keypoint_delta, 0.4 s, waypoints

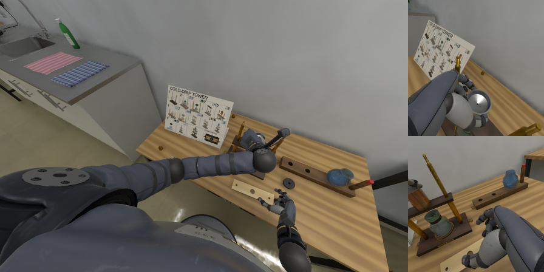R 274 604 141, -31 64 70, 91 0 41, 48, tips 15 3 124, 15 90 125, 6 44 74, -10 40 66, -21 39 60. L 247 503 365, 59 68 43, 58 0 -81, 34, tips 15 -13 124, 15 -79 125, 6 -45 63, -10 -42 56, -22 -42 51. Base. Camera 1452, 0 80 60, 100 0 0

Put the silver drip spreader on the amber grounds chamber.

R500500500504501501496501498t500500500m500500500r500501500l500500500 L500502500491499512509499488t500485498i501515498m500500500r500500500l501501500 B500500500
